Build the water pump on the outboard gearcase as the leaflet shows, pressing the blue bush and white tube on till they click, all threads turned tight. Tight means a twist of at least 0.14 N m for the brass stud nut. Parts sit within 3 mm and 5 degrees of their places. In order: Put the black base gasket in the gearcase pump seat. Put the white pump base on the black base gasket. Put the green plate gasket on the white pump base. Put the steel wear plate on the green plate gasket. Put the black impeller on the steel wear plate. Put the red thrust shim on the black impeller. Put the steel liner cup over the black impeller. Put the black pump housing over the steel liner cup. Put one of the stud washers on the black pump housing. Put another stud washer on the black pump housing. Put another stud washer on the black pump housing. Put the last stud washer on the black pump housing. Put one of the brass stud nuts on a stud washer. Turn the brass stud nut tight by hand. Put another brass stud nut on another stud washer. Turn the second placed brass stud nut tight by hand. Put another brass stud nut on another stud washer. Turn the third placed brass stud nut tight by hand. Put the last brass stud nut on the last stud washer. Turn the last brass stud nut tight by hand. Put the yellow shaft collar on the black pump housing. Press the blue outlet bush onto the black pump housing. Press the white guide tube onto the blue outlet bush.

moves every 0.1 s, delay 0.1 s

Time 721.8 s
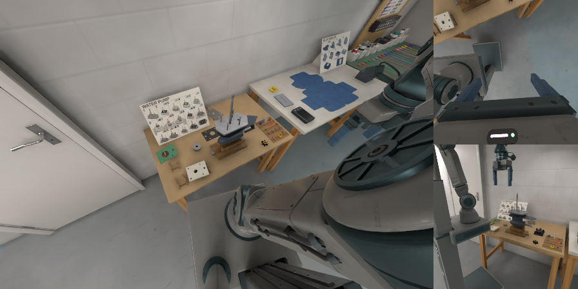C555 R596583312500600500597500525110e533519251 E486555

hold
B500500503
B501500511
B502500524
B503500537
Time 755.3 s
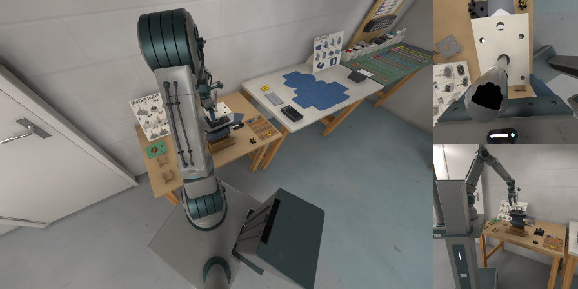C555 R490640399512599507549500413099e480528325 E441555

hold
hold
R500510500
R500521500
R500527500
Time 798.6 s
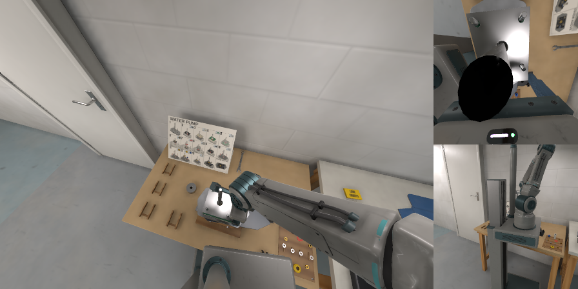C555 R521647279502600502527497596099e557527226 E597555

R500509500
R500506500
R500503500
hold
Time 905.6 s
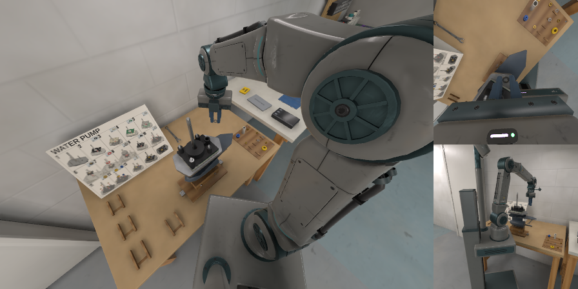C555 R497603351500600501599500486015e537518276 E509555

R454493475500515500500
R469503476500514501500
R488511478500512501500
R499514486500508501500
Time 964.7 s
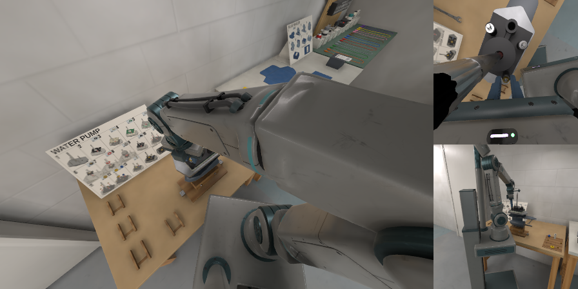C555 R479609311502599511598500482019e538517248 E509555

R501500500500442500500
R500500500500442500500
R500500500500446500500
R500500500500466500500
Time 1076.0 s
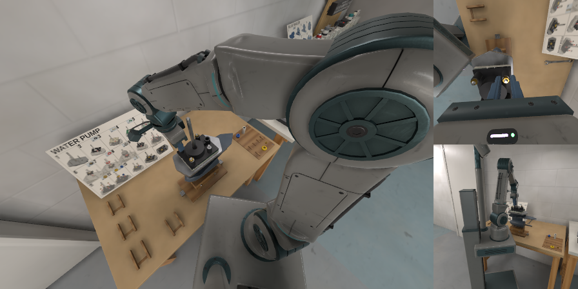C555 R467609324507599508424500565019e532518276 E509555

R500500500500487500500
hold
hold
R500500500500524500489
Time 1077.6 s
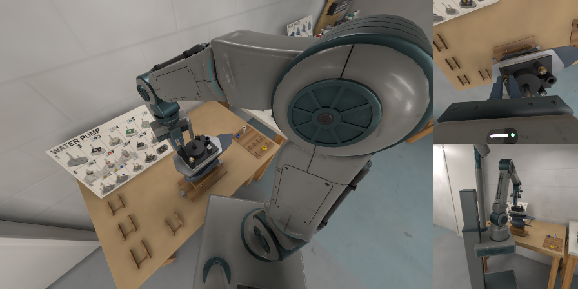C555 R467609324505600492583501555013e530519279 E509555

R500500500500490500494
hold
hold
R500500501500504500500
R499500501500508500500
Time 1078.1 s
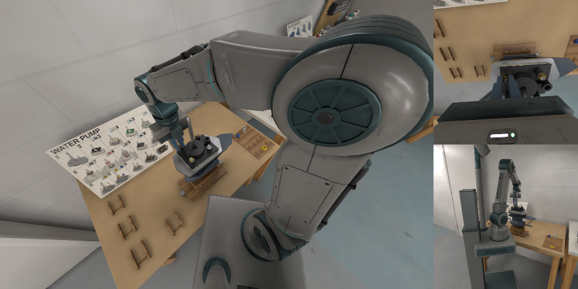C555 R467609324507600493572500569012e529519279 E509555

R499499501500507500500
hold
hold
R499499501500501500510
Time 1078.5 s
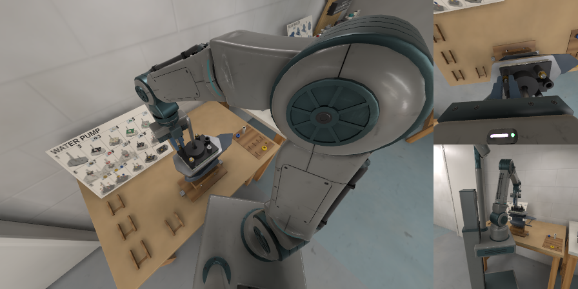C555 R467609324506599492577500564012e529519279 E509555

hold
R500500500
hold
R500496500
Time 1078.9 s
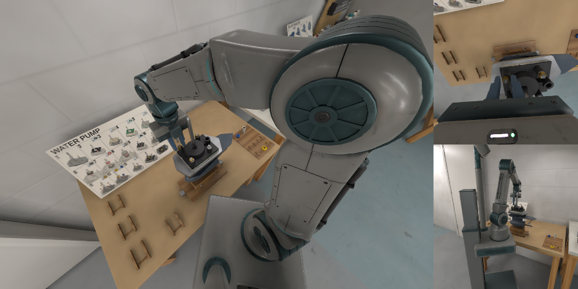C555 R467609324506599492577500564022e529519279 E509555

R500487501
R501479506
R504475515
R512479526
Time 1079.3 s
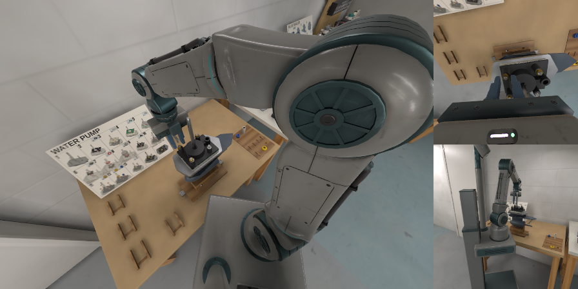C555 R467604325506600492577500563022e530519279 E509555

R524488536
R533495542501501500500
R537499543501502501500
R538504541502503501500
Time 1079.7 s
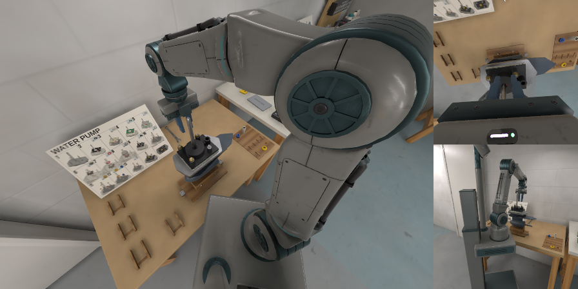C555 R476598339506600493578500563022e531520281 E509555

R540508538502503501500
R542513534502503501500
R544517530502503501500
R545521526502504501500
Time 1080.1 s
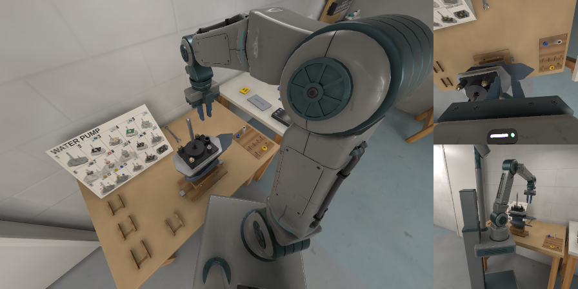C555 R492602355504600494580500560022e535520286 E509555

R545524523502504501500
R545526521503503501500
R544528518503503501500
R544530516502504501500
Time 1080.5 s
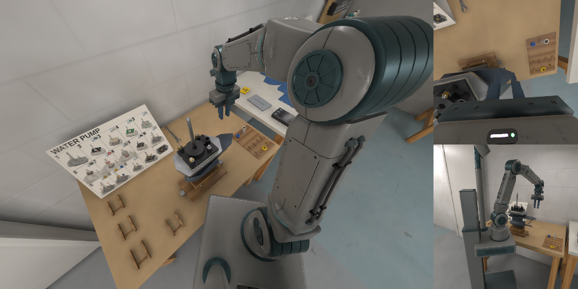C555 R511611365502600497583500556022e538521290 E509555

R544531515502504501500
R545531514503503501500
R544531513503503501500
R544532512502504501500
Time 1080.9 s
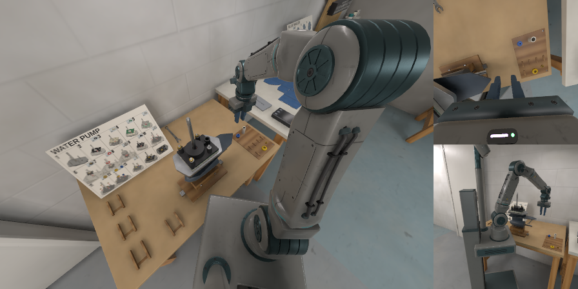C555 R530624372500600500586500551022e543523296 E509555

R544532512502504501500
R544533511503504501500
R543533510503503501500
R543534510502503501500
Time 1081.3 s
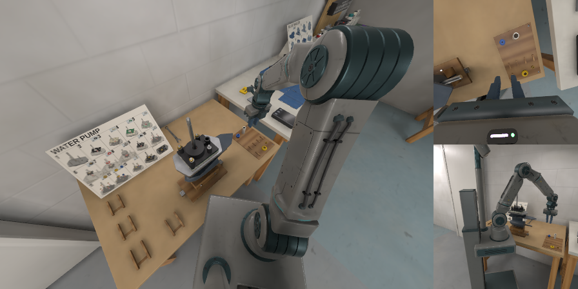C555 R549638377498600504588500547022e549527304 E509555

R543535509502504501500
R542536508503504501500
R541537507503503501500
R535539506503503501500
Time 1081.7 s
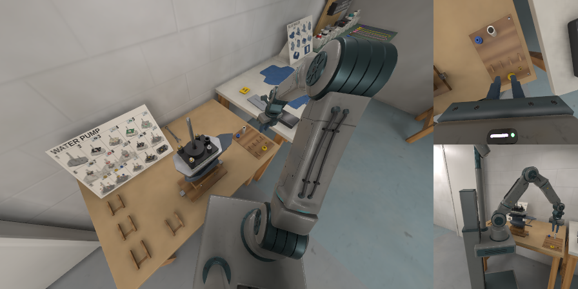C555 R567653381497600507591500542022e558534313 E509555

R527543505502504500500
R516540503502503500500
R507532501
R502519500
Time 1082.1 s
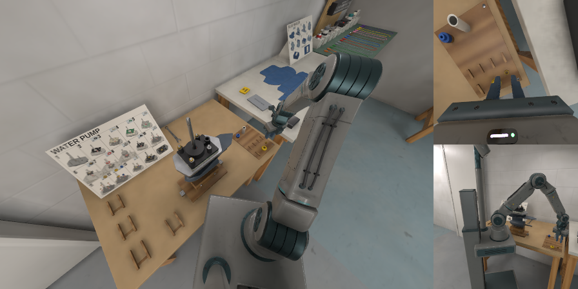C555 R578670383496599510593500538022e568544322 E509555

R500508500
hold
hold
R499503500
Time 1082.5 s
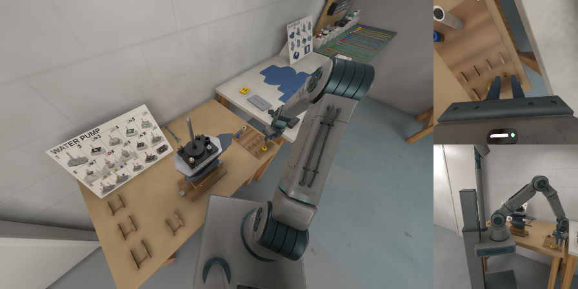C555 R579676383496599510593500538022e569547325 E509555

R499507500
R499512499
R499515499
R499514500
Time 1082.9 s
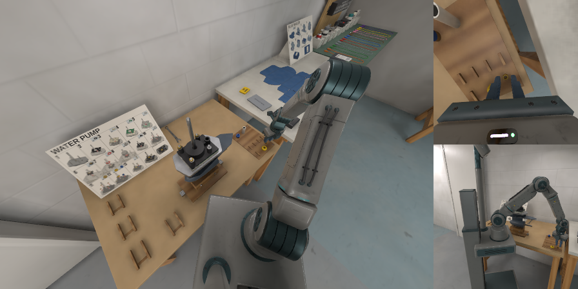C555 R579679383496599510593500538022e569549326 E509555

R500510500
R500506500
R500504500
hold
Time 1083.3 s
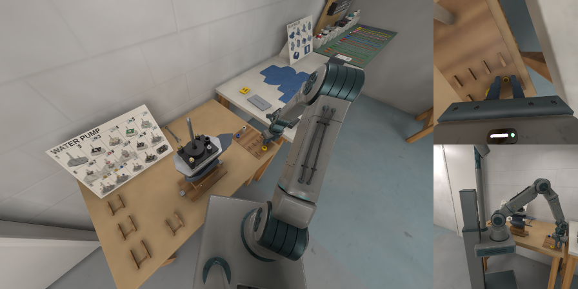C555 R578683383496599510593500538022e570552329 E509555

hold
hold
R500500500500501500488
hold
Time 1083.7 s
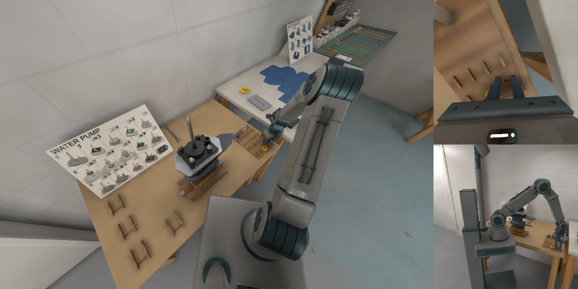C555 R578684383496599510593500538017e570552329 E509555

R500500500500500500497
hold
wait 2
R500491500
R500481500500499500500
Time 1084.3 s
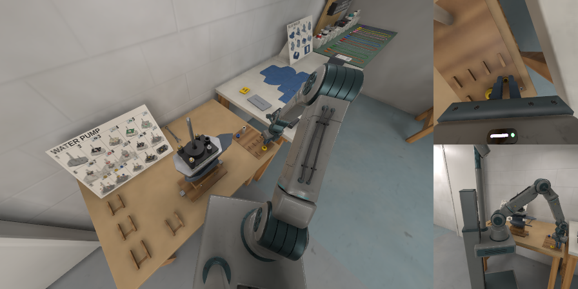C555 R578683383496599510593500537012e570552329 E509555

R499470500500493500500
R497463500500487500500
R494454501500484500500
R491447501500484500500
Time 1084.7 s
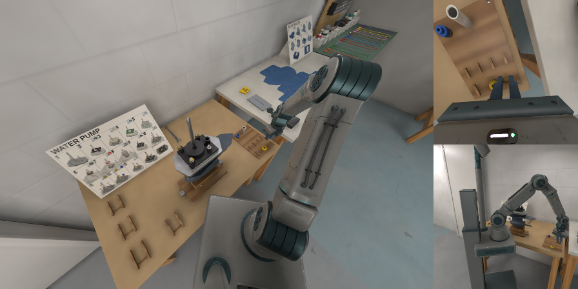C555 R578670383495599510587499548012e569545323 E509555

R490444502499484500500
R489445503499483500500
R489446503500483500500
R489445502500483500500
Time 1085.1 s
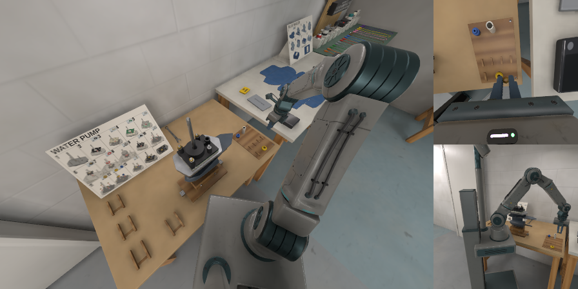C555 R573647384493599508573500568012e567535312 E509555

R488444502500483500500
R488445503500483501500
R489446503500483501500
R489445502500483500500
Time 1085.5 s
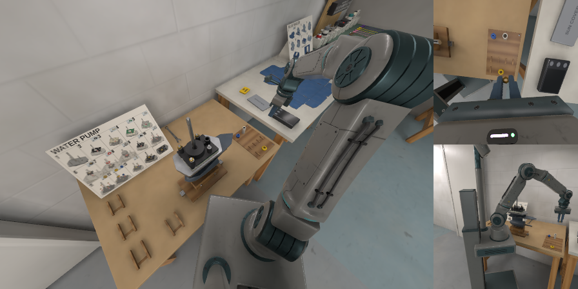C555 R568623385491599506554499584012e563529303 E509555

R488445502500483500500
R488445502499483500500
R488446502499483500500
R487446501500484500500
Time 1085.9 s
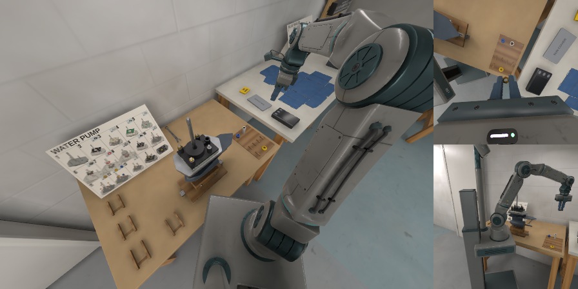C555 R563600386490599503531500595012e561526298 E509555

R485446500500483500500
R484446499500483500500
R482448498500483501500
R479449495500483501500
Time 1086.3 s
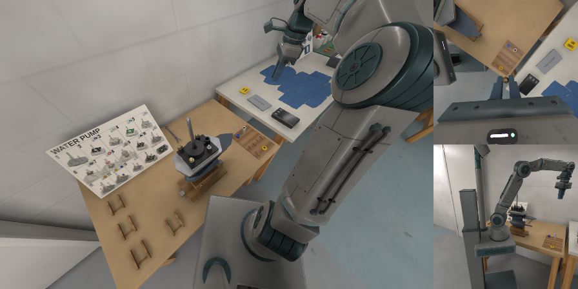C555 R557577385490599501507500600012e559525297 E509555

R476450493500483500500
R473452491500484500500
R469457487499484500500
R465462483499483500500
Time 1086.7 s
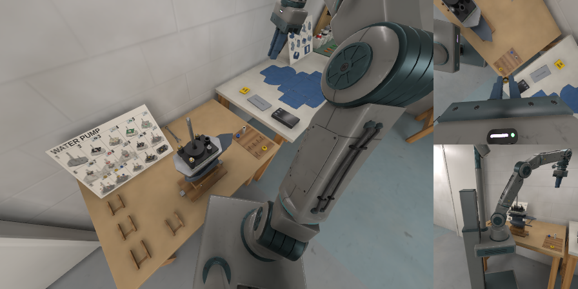C555 R546555382490599499483499599012e556526299 E509555

R460472478500483500500
R456482473500483500500
R455494469500483500500
R455504468500483500500
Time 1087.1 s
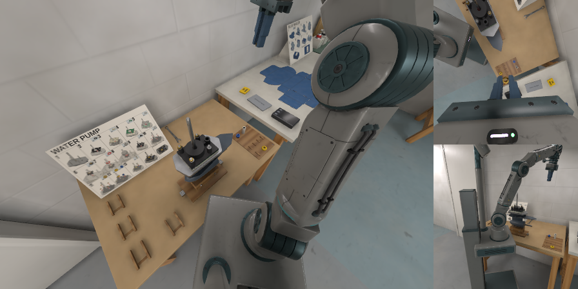C555 R529545372491599496459500591012e550524297 E509555

R457511466499483501500
R459516465499483501500
R463523466500484500500
R466528466500484500500
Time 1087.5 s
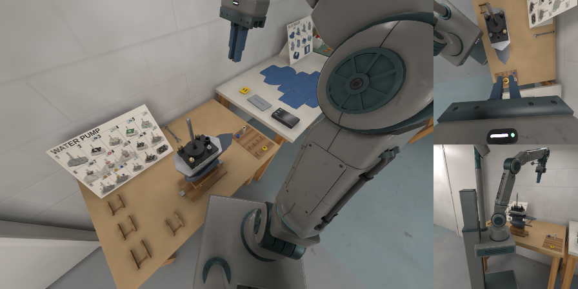C555 R512551358492599493437500578012e545520284 E509555

R472533466500483500500
R478538468500483501500
R484543470500484501500
R489547472500486500500
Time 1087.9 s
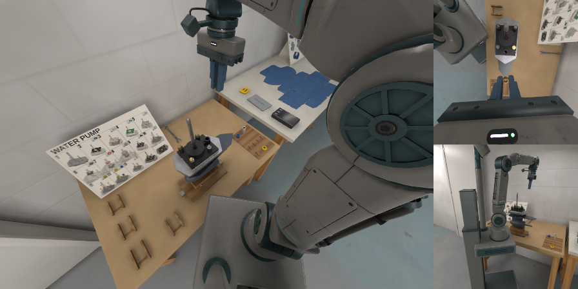C555 R500566344494599492420500561012e540517270 E509555

R492549473500491500500
R493549474
R494548475
R494547476
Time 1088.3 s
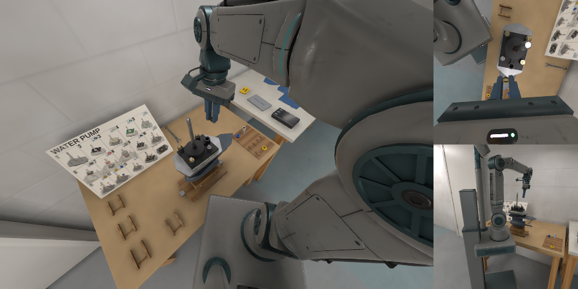C555 R497587332495599491414500551012e537516260 E509555

R494540480
R494531486
R496522493
R498516497
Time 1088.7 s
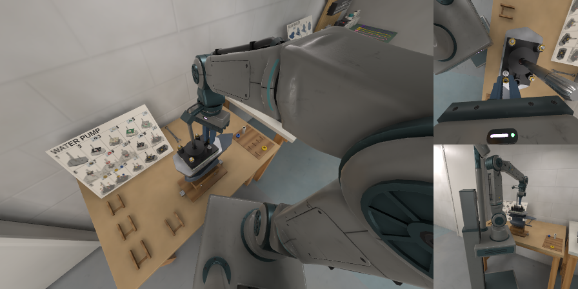C555 R494602325495599491414500552012e536517256 E509555

R499508499
hold
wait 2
R500500500
R500501500
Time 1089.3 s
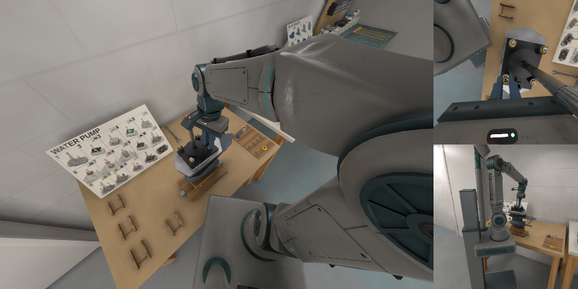C555 R494605324495599491414500552012e537517257 E509555

R500502500
R500502500
R500502500
R500502500
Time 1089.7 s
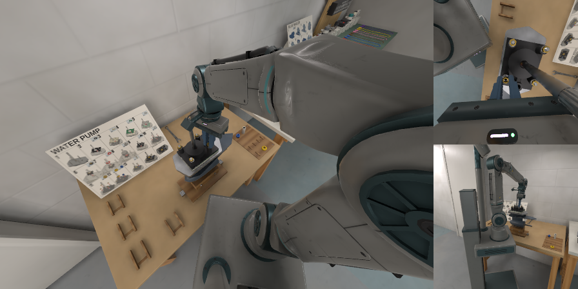C555 R494606324494599491414500552012e537517257 E509555

R501502500
R501503500
R500503500
R500503500
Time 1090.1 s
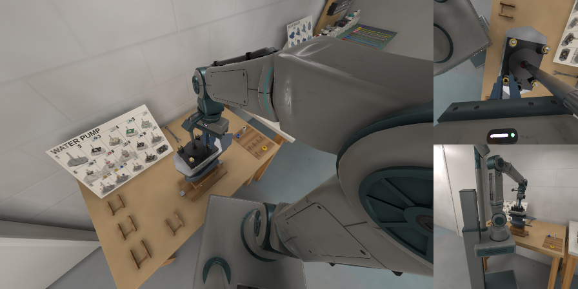C555 R494607324494599491414500552012e537517258 E509555

R500502500
R500502500
hold
hold
R500500500500523500500
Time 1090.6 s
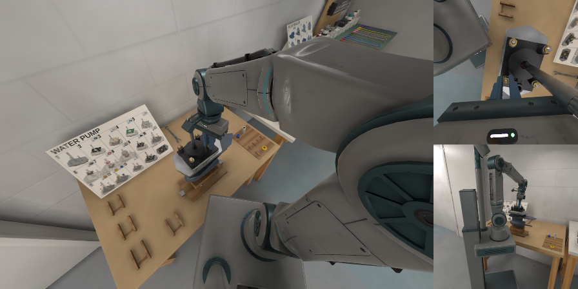C555 R494608324494599491414500551012e537517258 E509555

R500500500500546500500
R500500500500556500500e491502481
R500500500500556500500
R500500500500557500500
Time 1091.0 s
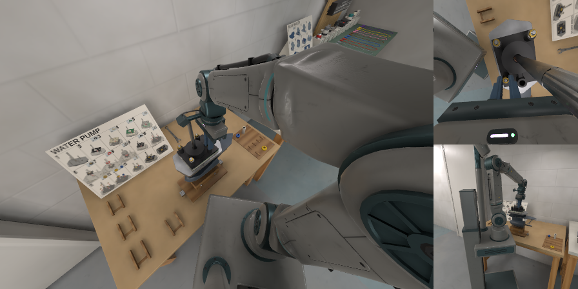C555 R494608324490599495452500587012e535517253 E509555

R500500500500557500500e485504480
R500500500500556500500
R500500500499556500500e476507480
R500500500499556500500e478508483
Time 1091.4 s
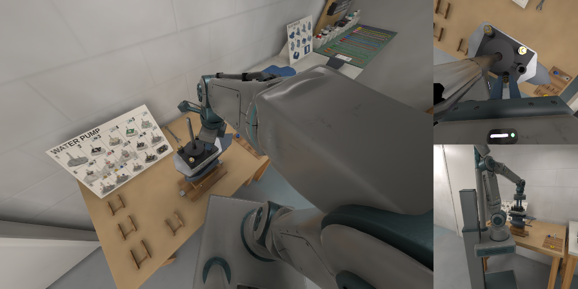C555 R494608324489599504532499595012e529519245 E509555

R500500500499553500500e486505489
R500500500500534500500
hold
hold
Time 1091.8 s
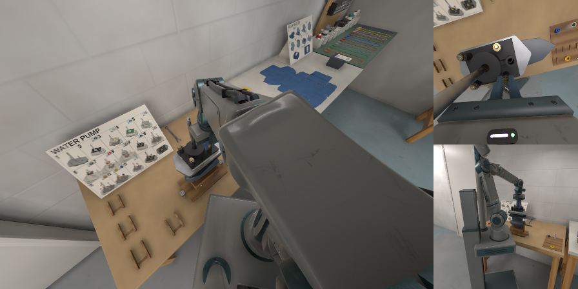C555 R494608324494599510585500553012e522521239 E509555

hold
R500500500500477500507
R500500500500453500500
R501500500500443500500
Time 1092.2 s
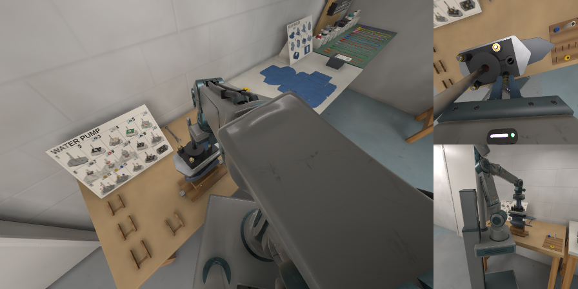C555 R494608324493599509579499561019e524520240 E509555

R500500500500443500500
R499500500500443500500
R500500501500442500500
R501500500500442500500
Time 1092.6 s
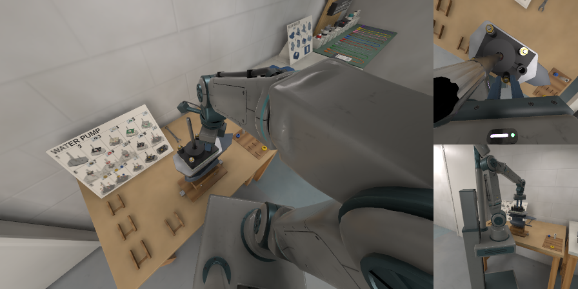C555 R494608324489599501508500600019e534517249 E509555

R500500499500443500500
R500500500500443500500
R501500500500446500500
R500500500500466500500
